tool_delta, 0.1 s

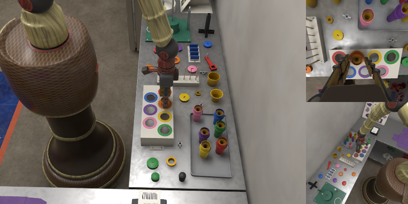R 48 991 811, 0 100 0, -1 0 -100, 51. Camera 1093, 0 78 62, 100 0 0

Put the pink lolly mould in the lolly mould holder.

R518504473500500507500
